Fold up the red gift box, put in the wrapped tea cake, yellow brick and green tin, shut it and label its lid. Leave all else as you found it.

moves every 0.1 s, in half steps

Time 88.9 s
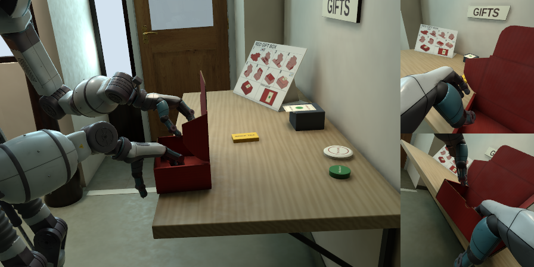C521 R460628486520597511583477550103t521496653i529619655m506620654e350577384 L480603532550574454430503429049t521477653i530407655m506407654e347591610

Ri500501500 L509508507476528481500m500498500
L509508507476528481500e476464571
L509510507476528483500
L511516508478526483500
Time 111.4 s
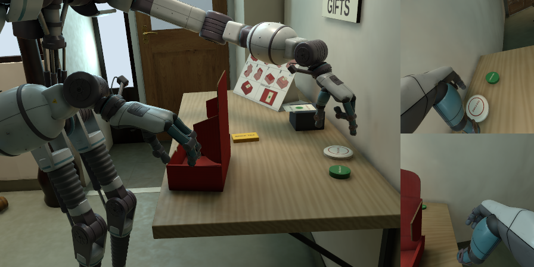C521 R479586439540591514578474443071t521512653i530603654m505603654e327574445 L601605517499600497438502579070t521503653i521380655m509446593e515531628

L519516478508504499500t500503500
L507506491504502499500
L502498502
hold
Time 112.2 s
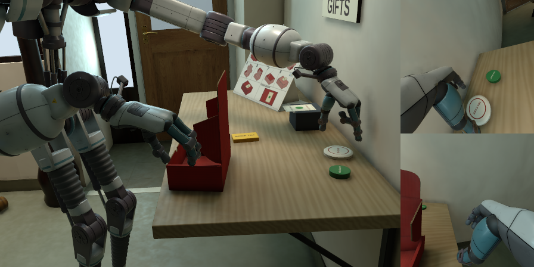C521 R479585439540591514578474443071t521512653i530603654m505603654e327574445 L603610515500600500439500580072t521505653i522379655m509446593e515532621

L500576500
L504556501e494518483
L502548500e494512485
L500544502e492514485
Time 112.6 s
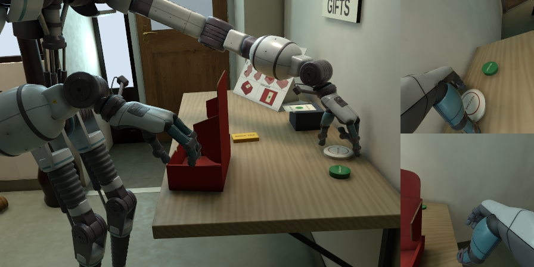C521 R479586439540591514578475443071t521512653i530603654m505603654e327574445 L604622515499600500439499579072t521505653i522379655m509446593e514537616

L498528500
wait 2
Lt500498500i500502500
Lt500495500i500505500
hold
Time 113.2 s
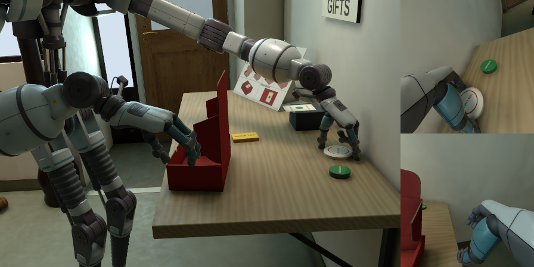C521 R479586439540591514578474443071t521512653i530603654m505603654e327574445 L603624515500600500439500580070t521503653i521381654m509446593e513538615

Lt500494500i500506500
Lt500494500i500506500
Lt500493500i500507500
Lt500493500i500507500
Lt500493501i500507501
Lt500493501i500508501
Li500502500
Lt501496500i501505500
Lt501490501i502511501m500500497
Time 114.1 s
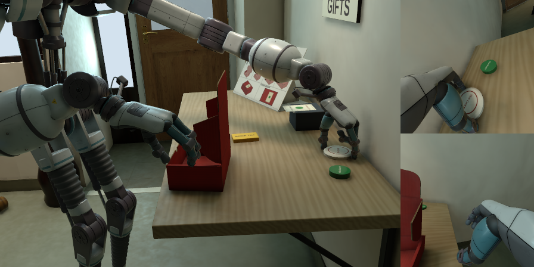C521 R479586439540591514578475443071t521512653i530603654m505603654e327574445 L603624515500600500439500580058t521495653i521388654m509446593e513538615

Lt501484500i502518501m500501496
Lt501482500i502519501m500501496
Lm500500496
Lm500500496
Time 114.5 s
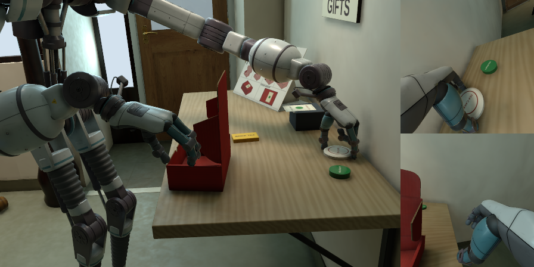C521 R479586439540591514578474443071t521512653i530603654m505603654e327574445 L603624515500600500439500579056t521494653i521390655m509446587e513538615

Lm500500496
hold
Li501518500m500500496
L500500502
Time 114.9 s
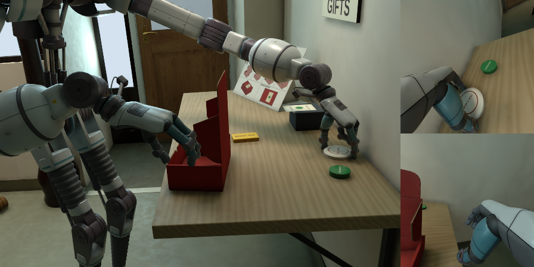C521 R479586439540591514578474443071t521512653i530603654m505603654e327574445 L603624515500600500439500580056t521494653i521390655m509446583e513538615

L500466502t501484500i501517500m500500496
L498426502
L487396504i502516500m500499498
L466406511500498500500t501485500m500498499
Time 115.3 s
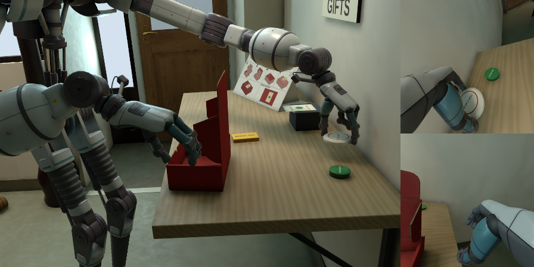C521 R480585439540591514578474443071t521512653i530603654m505603654e327574444 L602609515500600500439500579056t521494653i521390655m509445579e515533621

L432444523500496502500m500498499e497478582
L407474529500494502500i501515500e487490593
L392496537500494502500e477500596
L388500537500494502500e472506587
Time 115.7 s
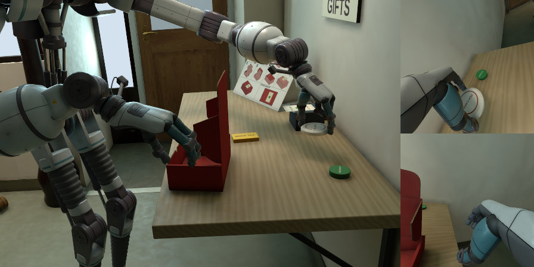C521 R479586439540591514578475443071t521512653i530603654m505603654e327574445 L583604522501600500436501577057t522494653i522390655m509444579e512531639

L390498535500494502500e471504581
L388500535502494502500e470504572
L388504537502494502500e470506569
L388498535500494502500e469502564
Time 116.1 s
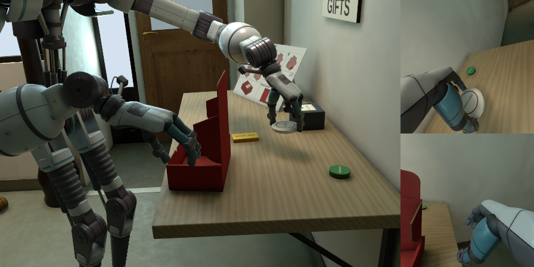C521 R479585439540591514578474443071t521512653i530603654m505603654e327574445 L561603529501600500432501573057t522494653i522390655m509444579e506532655

L388502537500494502500
L388500535502494502500
L388502535502494502500
L390502535502494502500
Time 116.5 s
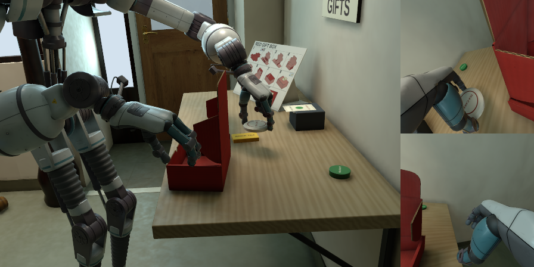C521 R479586439540591514578474443071t521512653i530603654m505603654e327574445 L538603536501600500429501570057t522494653i522390655m509444579e499533667

L390500537500494502500e471498546
L390500537502494502500e472496543
L390500537502494502500e470500538
L390498533502494502500e471502534
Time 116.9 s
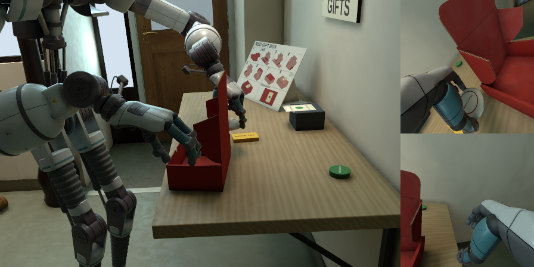C521 R479585439540591514578474443071t521512653i530603654m505603654e327574445 L519603542501600500426501567057t522494653i521390655m509444579e492533676

L388504535502494502500e471506532
L388500533502494502500e470510528
L389500527502494502500e471518518
L393498511500494500500e478532499
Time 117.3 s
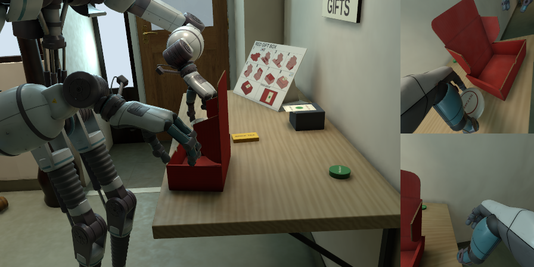C521 R479585439540591514578474443071t521512653i530603654m505603654e327574445 L496603549500600500423500564057t522494653i521390655m509444579e486535682

L416500466500494500500e498562453
L444498422502492500500e515588405
L467494390502492500500e522596372
L480496384502494502500e521586364
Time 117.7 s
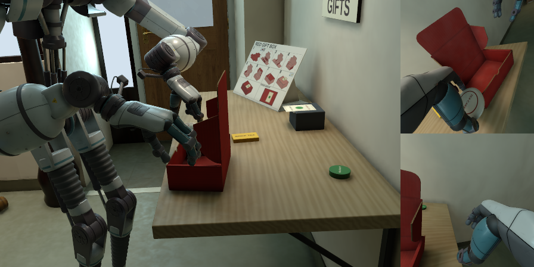C521 R479585439540591514578474443071t521512653i530603654m505603654e327574445 L482602534500600500419500559057t522494653i521390655m509444579e487550667

L502498387502494500500e522566370
L528496399500492500500e522544386
L564494420500492500500e523514420
L582498445500494500500e523496453
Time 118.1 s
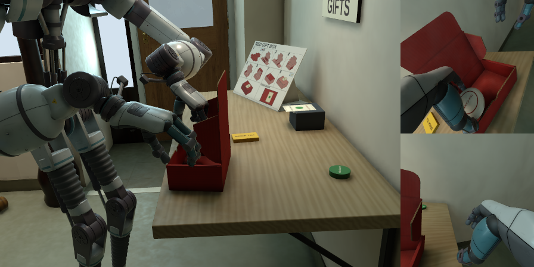C521 R479586439540591514578475443071t521512653i530603654m505603654e327574445 L490601515499600501416499555057t522494653i521390655m509444579e491560645

L564496473e517488480
L525500491
L504500503
hold
